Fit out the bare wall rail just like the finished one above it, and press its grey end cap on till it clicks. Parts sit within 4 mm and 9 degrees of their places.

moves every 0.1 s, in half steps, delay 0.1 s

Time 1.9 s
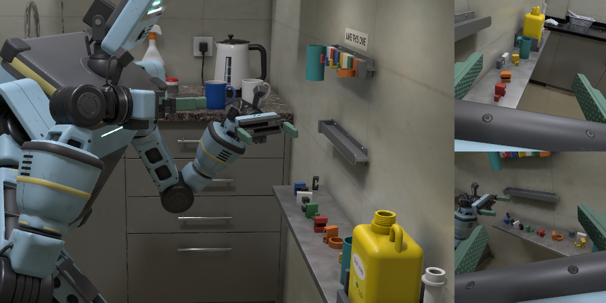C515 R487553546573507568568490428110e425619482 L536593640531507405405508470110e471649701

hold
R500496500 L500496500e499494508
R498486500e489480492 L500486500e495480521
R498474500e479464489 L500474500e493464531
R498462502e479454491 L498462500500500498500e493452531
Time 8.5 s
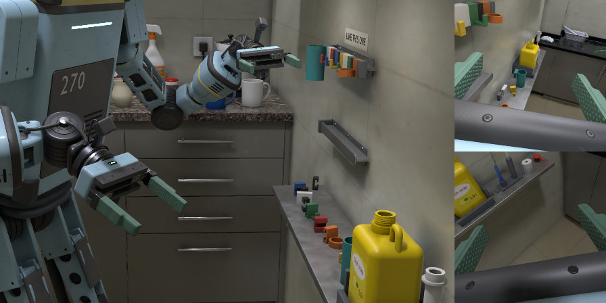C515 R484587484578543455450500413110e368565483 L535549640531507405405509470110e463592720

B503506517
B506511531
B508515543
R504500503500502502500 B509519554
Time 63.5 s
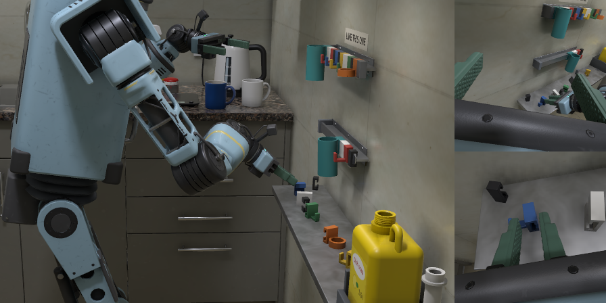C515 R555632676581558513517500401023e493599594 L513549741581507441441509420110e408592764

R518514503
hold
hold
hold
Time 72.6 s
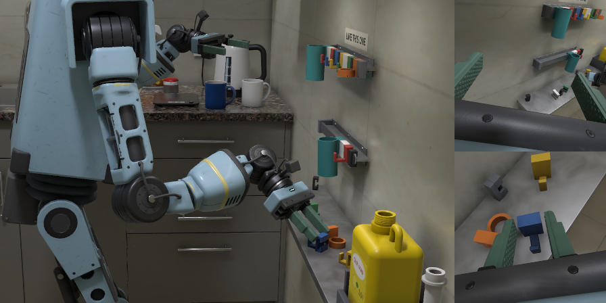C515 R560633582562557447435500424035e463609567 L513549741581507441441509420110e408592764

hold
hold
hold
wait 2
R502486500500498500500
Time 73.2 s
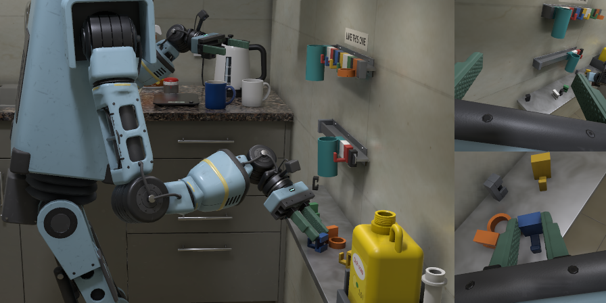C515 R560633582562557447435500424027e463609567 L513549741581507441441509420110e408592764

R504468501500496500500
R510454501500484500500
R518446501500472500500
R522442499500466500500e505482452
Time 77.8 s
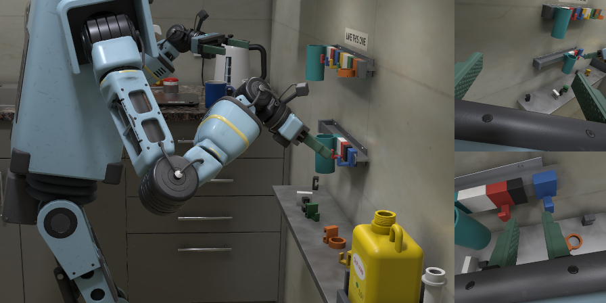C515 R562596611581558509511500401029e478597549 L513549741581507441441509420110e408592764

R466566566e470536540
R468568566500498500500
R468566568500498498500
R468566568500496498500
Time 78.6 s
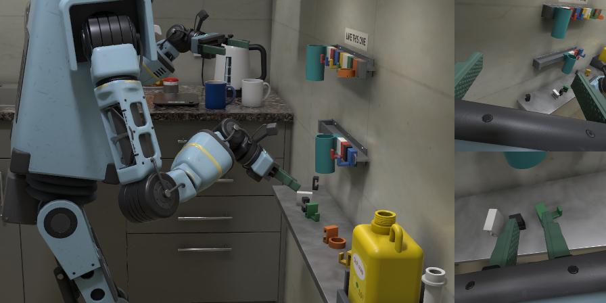C515 R552624640581557513515500401029e468608568 L513549741581507441441509420110e408592764

R514526530e504506529
R508512513500498500500e504502513
hold
hold
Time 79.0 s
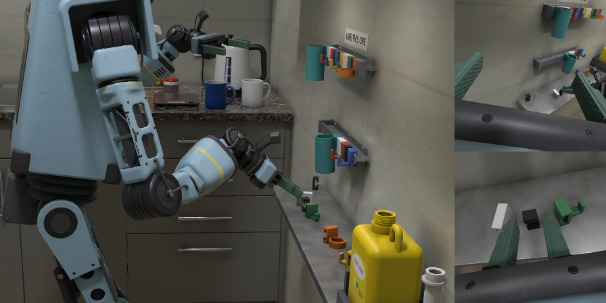C515 R554628644581557513516500401029e469609572 L513550741581507441441509420110e408592764

hold
R506508501
R512516504
R518522505500502500500
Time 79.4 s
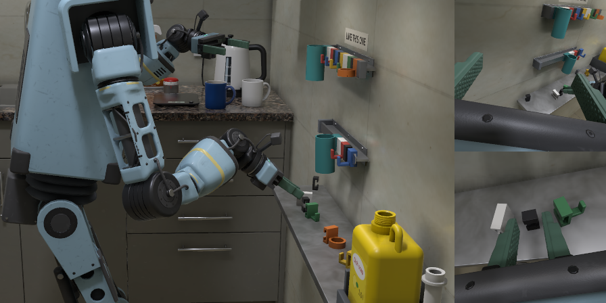C515 R556630644581557513516500401029e469609572 L513549741581507441441509420110e408592764

R522522503
R520518503
R516512502
R508506501
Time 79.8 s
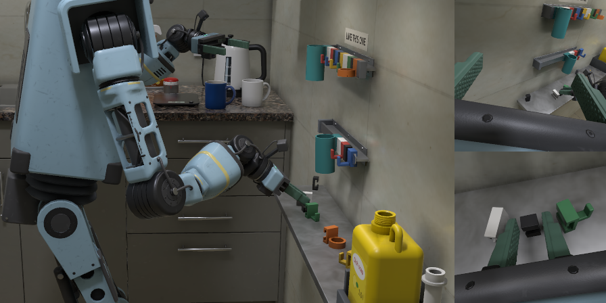C515 R560634645581557513515500401029e471609574 L513549741581507441441509420110e408592764

R502502500
hold
R500500500500500500471
R500500500
hold
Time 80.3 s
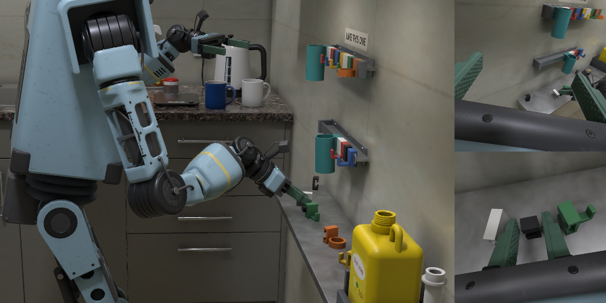C515 R560634645581557513515500401019e472609574 L513549741581507441441509420110e408592764

hold
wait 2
R496486497500502500500
R491472491500506500500
R474476470500518500500
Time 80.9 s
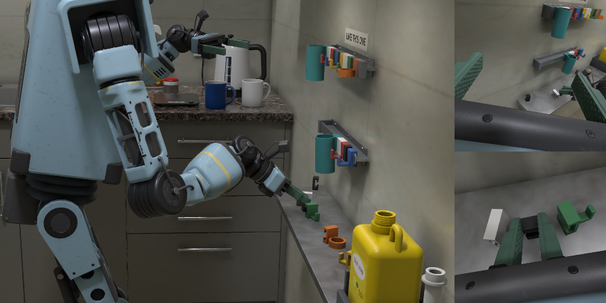C515 R559632645581557512514500401019e471609574 L514549741581507441441509420110e408592764

R457492447500530500500
R459498431500538500500
R473498423500540500500
R484500419498540500500e465508503
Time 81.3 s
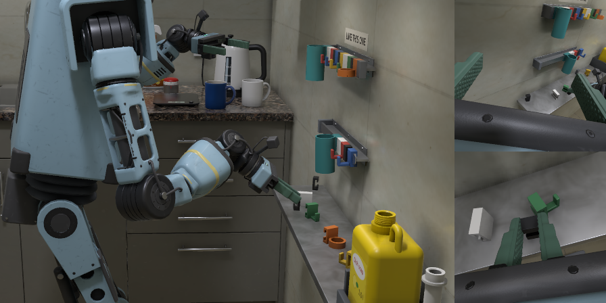C515 R552630633582558494492501400019e463611573 L513549741581507441441509420110e408592764

R488500417498540500500
R490500418500538500500
R490500418500538500500
R499500421498540500500
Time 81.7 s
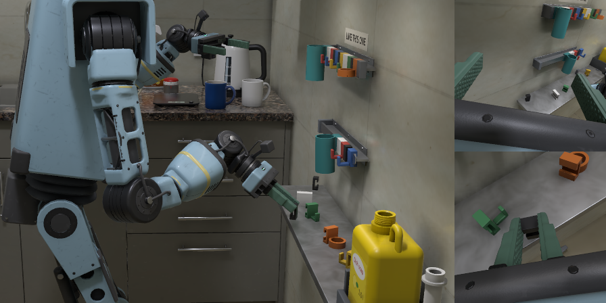C515 R549630615576558471464501407019e457612573 L513549741581507441441509420110e408592764

R510500429498540500500
R522506445500536500500
R528512460500528500500
R522516477500516500500
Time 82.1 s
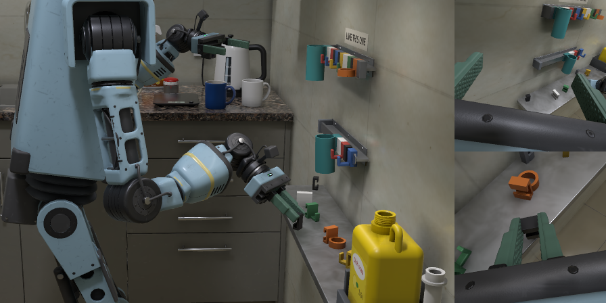C515 R552631601565558451440500420019e461612577 L513549741581507441441509420110e408592764

R507520493500506500510
R500514500500500500508
hold
hold
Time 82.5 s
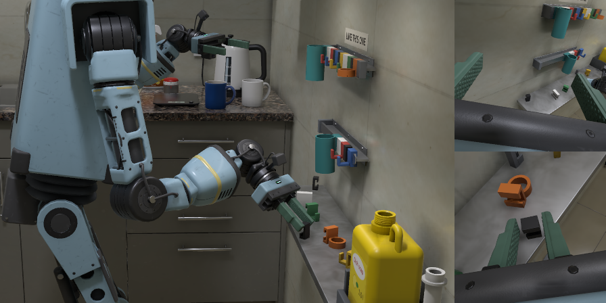C515 R554634599563558448436500423027e461612577 L513549741581507441441509420110e408592764

hold
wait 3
R500500502
hold
hold
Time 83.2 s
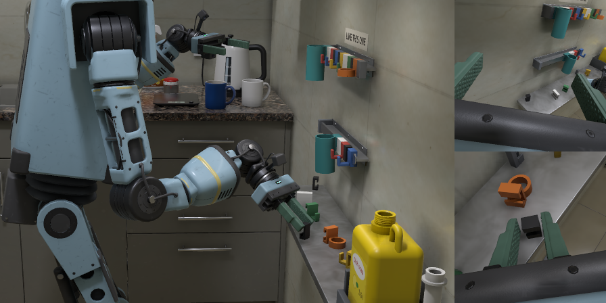C515 R554634599563558448436500423027e461612577 L513549741581507441441509420110e408592764

hold
R491490507
R482478516
R482472516500490500500
R489472508500478500500
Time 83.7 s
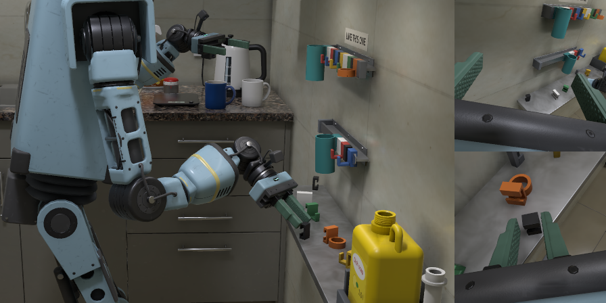C515 R552631601564558449437500422027e460612577 L513549741581507441441509420110e408592764

R496482499500470500500
R503494496500464500500
R505500495500462500500
R505502495500462500500
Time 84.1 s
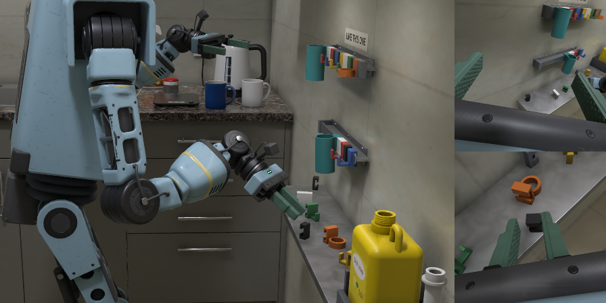C515 R551628601574557465457500410027e457610564 L513549741581507441441509420110e408592764

R503502494500462500500
R503500492500462500500
R503500492502462500500
R501500494502462500497e498458427
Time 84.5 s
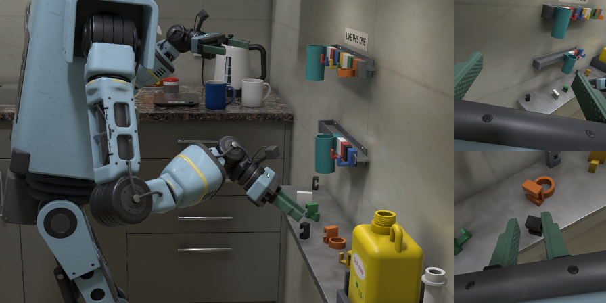C515 R552628600581557487484500401027e456603548 L513549741581507441441509420110e408592764

R501500496500462500500
R501500494500462500500
R501502494500462500500
R499500494500462500500
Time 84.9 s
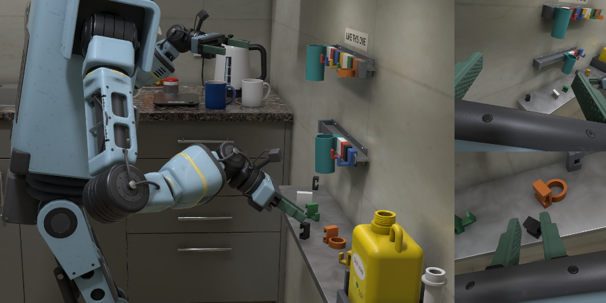C515 R552628599581557510513500401024e457592532 L513549741581507441441509420110e408592764

R499500494500462502500
R499500494500462502500
R499502494500462500500
R497502493502462500500
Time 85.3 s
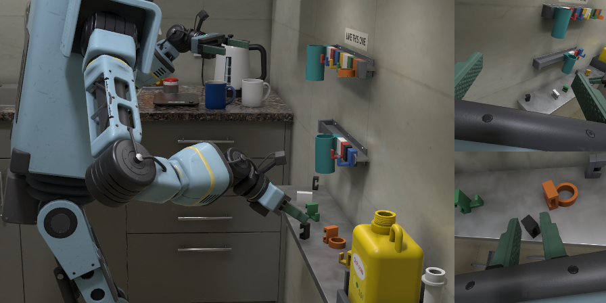C515 R552628598575558533540500408024e463577520 L513549741581507441441509420110e408592764

R497500493502462500500
R497500495500462500500
R495500495500462500500
R495500493500464502500
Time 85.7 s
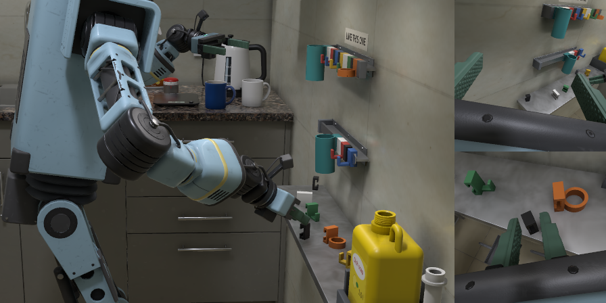C515 R551628597563557552564500423024e472561514 L513549741581507441441509420110e408592764

R497500493500474502500
R499498494500484500500
R496500497500492500500
hold
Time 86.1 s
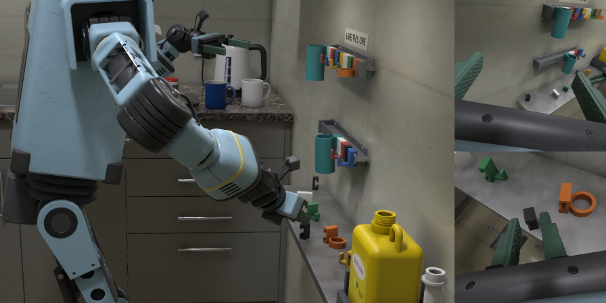C515 R550628595553557562576500435024e478553514 L514549741581507441441509420110e408592764

hold
hold
R503508505
R506516511
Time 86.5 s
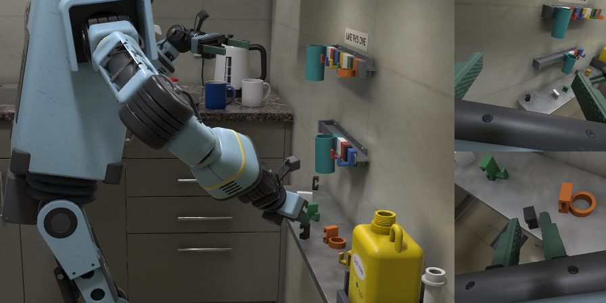C515 R550628596553558563576500436024e478553514 L513549741581507441441509420110e408592764

R510522518
R513524520
R514520518
R510512512
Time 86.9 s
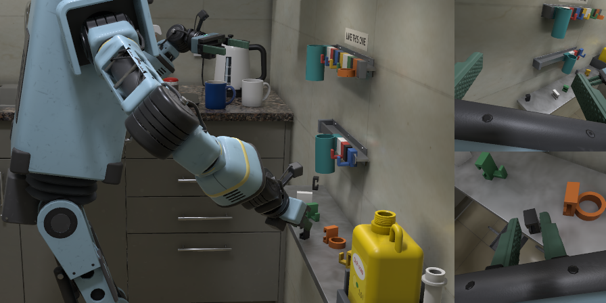C515 R553633600553558563576500435024e481559517 L513549741581507441441509420110e408592764

R505506507
hold
hold
R500500500500500500476
hold
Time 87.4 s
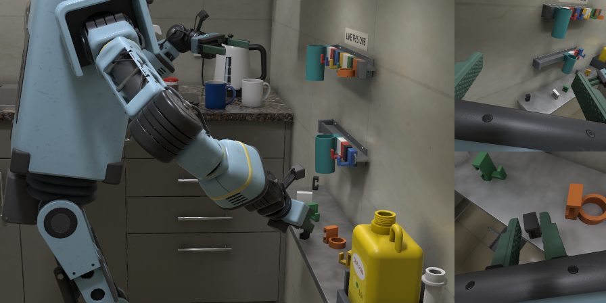C515 R553634600553558563576500435024e481560518 L513549741581507441441509420110e408592764

hold
hold
hold
hold
R500484498
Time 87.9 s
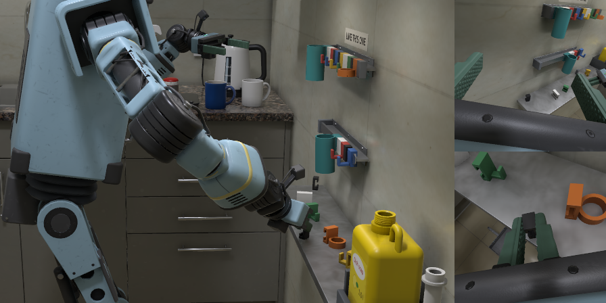C515 R553634600553558563576500436014e481560518 L513549741581507441441509420110e408592764

R500472498500504500500
R502478498500516500500
R505494497500528500500
R505500493500536500500
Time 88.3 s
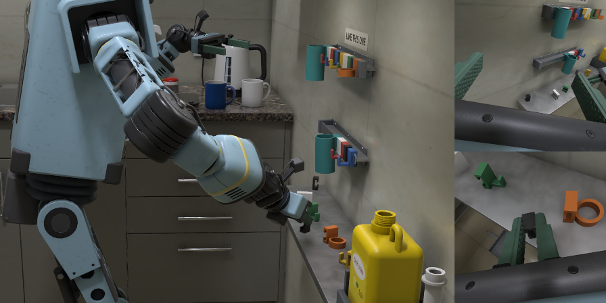C515 R554630600559558557569500428014e477562517 L513549741581507441441509420110e408592764

R505498491500538498500
R506498489500540498500e451566519
R506500489500540500500e456568528
R505500491500540500500
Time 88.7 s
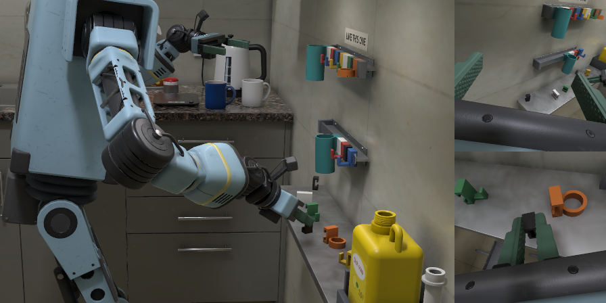C515 R555630597573558537545501411014e467576521 L513549741581507441441509420110e408592764

R503498490498538498500
R501500490498538500500
R501500490500538500500
R503500490500538500500
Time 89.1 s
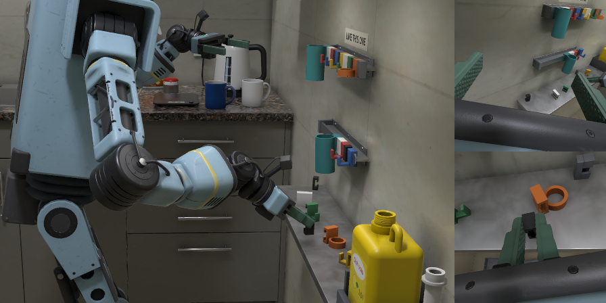C515 R556630595580558515518500402014e461588529 L513549741581507441441509420110e408592764

R501500490500538500500
R501500492500538500500
R499500492498540498500e487550565
R499500490498540498500e491546565
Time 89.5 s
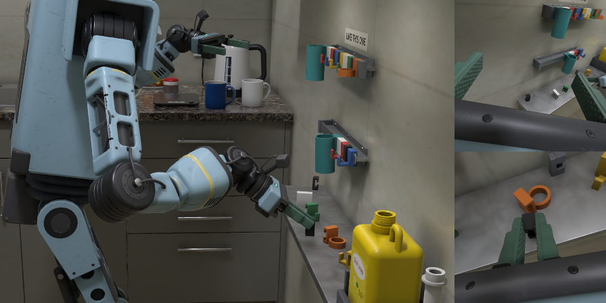C515 R556630593581557491489500401014e458598541 L513549741581507441441509420110e408592764

R499498490500538500500e497540562
R497500490500538500500
R497500490500538500500
R497500492500538500500
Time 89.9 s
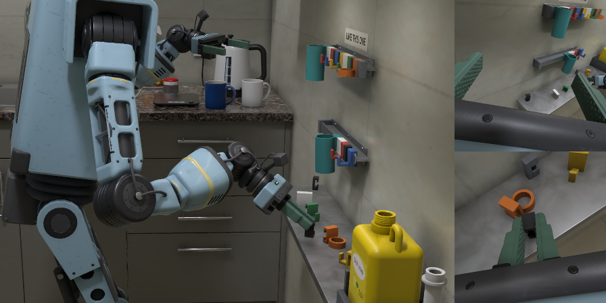C515 R555630590576557469461501408014e458606554 L513549741581507441441509420110e408592764

R497500492498538500500
R495504491498536500500
R497510493500530500500
R499516496500520500500
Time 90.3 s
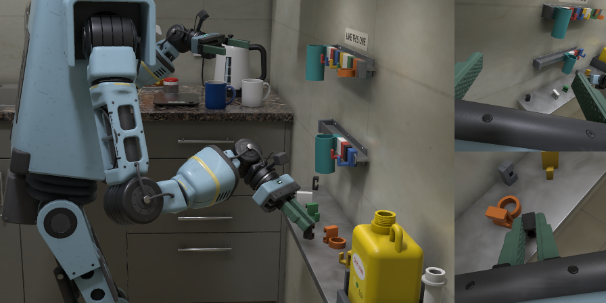C515 R555631589565557450439500421014e461610566 L513549741581507441441509420110e408592764

R498522498500508500510
R500516500500500500508
hold
R500500500
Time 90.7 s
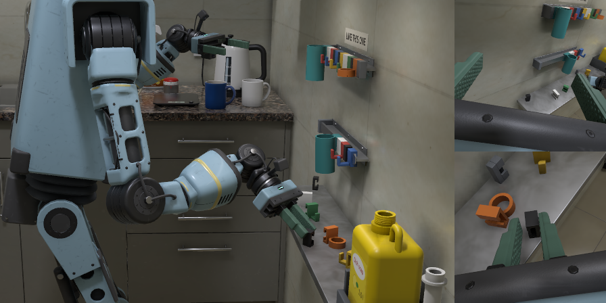C515 R555634588563557448436500423022e461610567 L513549741581507441441509420110e408592764

hold
hold
R491490507
R484480514
R484472516500490500500
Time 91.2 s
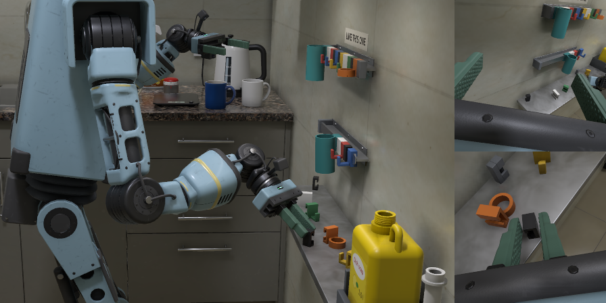C515 R553633589563557448436500423022e460610568 L514549741581507441441509420110e408592764

R486472510500478500500
R494482501500470500500
R503494494500466500503
R505500493500462500500
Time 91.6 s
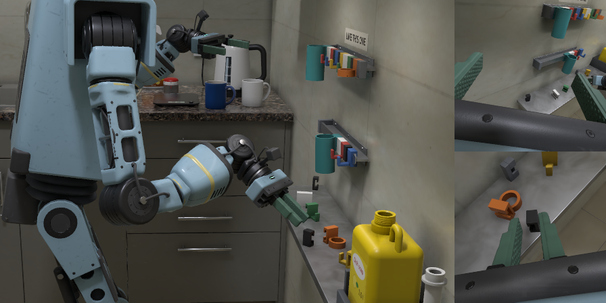C515 R551628591571557459450500413024e457608558 L513549741581507441441509420110e408592764

R505500493500462500500
R503500494502462500500
R503500494502462500500
R503500494500462500500
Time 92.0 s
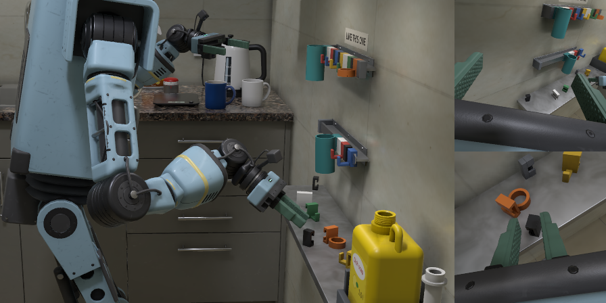C515 R552628590580557481477500403025e455599541 L513549741581507441441509420110e408592764

R503500494500462500500e499450435
R501500496500464502500
R499500494500464500503
R499500494500462500500
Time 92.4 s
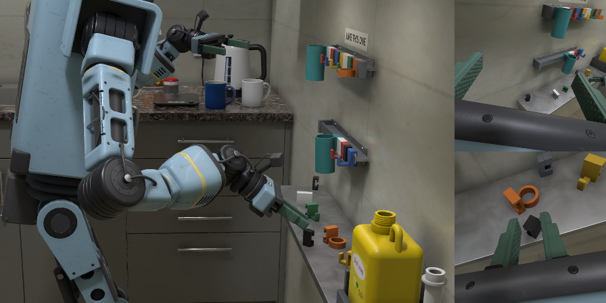C515 R553628589582557503504500400025e456588528 L513549741581507441441509420110e408592764

R499500494500462500500
R501498494502462500500
R499500494502462502500
R499500494500462502500
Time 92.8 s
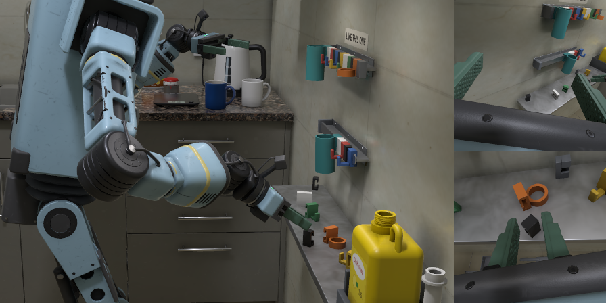C515 R552628587578557527532500405028e461572516 L513549741581507441441509420110e408592764

R497500493500462500500
R497500493500462500500
R497500495500462500500
R497500495500464500500
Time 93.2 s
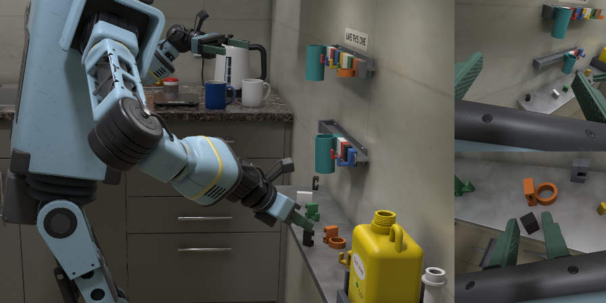C515 R552628586567558547558500418028e468557512 L513549741581507441441509420110e408592764

R495500493500466500500
R497498493500474500500
R499498494500484500500
R498500498500492502500
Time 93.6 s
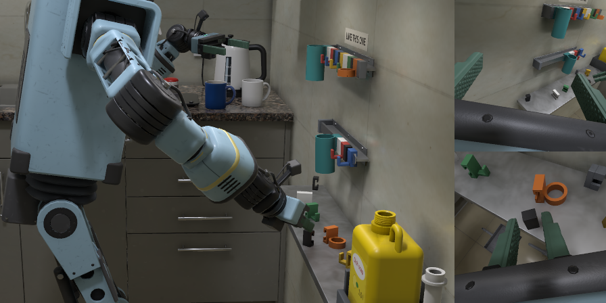C515 R551627585555557561574500433028e475548511 L514549741581507441441509420110e408592764

hold
R500500500
hold
hold
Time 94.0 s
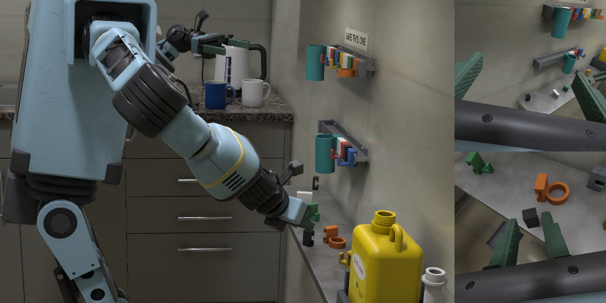C515 R551627585553558562575500434028e476547511 L513549741581507441441509420110e408592764

R501506504
R505514509
R508520513
R512524518
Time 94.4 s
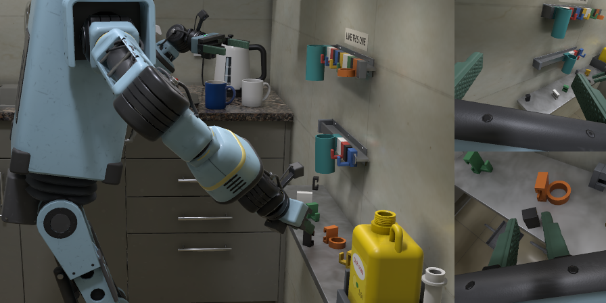C515 R552630586553558562575500434028e477550512 L513549741581507441441509420110e408592764

R510520516500500498500
R508512511
R503506505
hold
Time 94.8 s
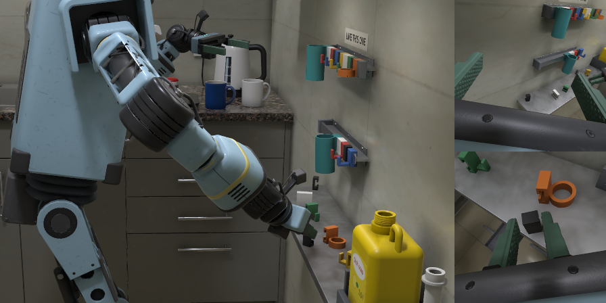C515 R554633589554557562576500434028e478554514 L513549741581507441441509420110e408592764

hold
R500500500500500500472
hold
hold
hold
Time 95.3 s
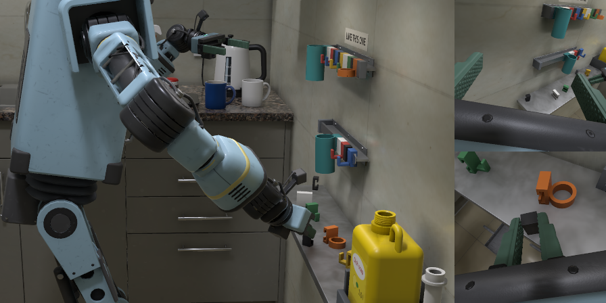C515 R553633589554557562576500434019e478554514 L513549741581507441441509420110e408592764

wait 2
R500486498
R504470499500504500500
R514454498500514500500
R525446498500526500500
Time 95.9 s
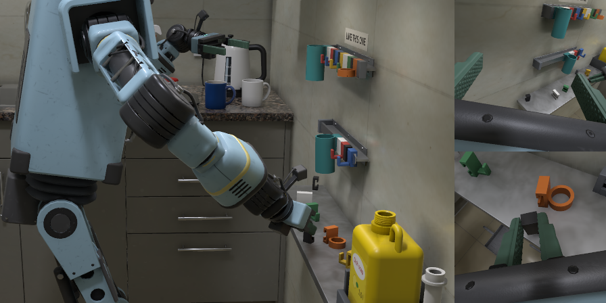C515 R554629589555557560574500433019e478551513 L513549741581507441441509420110e408592764

R531440496500534500500
R533440495500536500500
R533440493500536500500
R535438493500536500500
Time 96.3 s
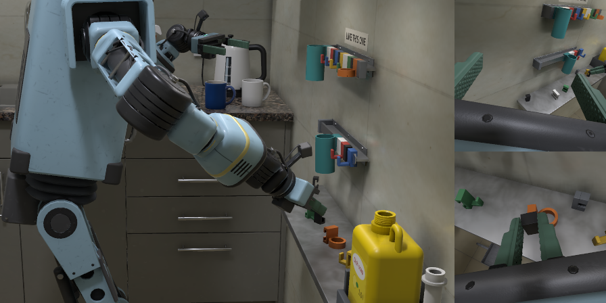C515 R561616588568558545555500417019e478548512 L513549741581507441441509420110e408592764

R533438495500536500500e505510505
R531440494500534498500
R531442492500536498500
R533440493500536500500
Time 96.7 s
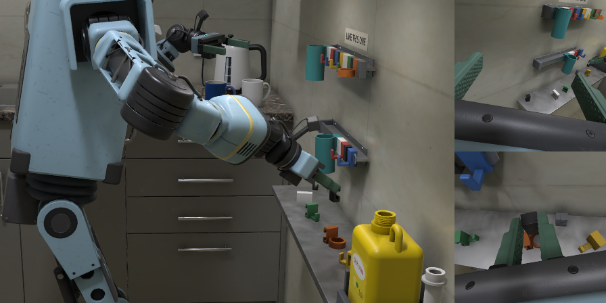C515 R568603586578557526532500405019e479551514 L513549741581507441441509420110e408592764

R536442499500532500500
R540450504498526500500
R537466509498516500500
R529482512500506500500
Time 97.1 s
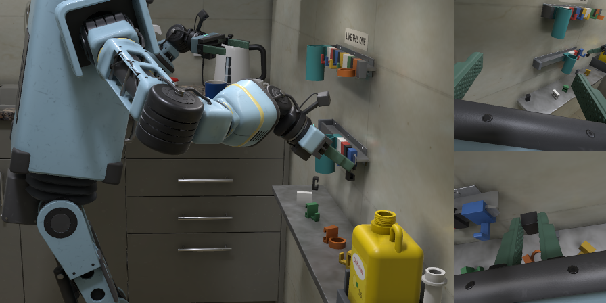C515 R576591586581557509510500401019e486559520 L513550741581507441441509420110e408592764

R515494510
R506498503
hold
hold
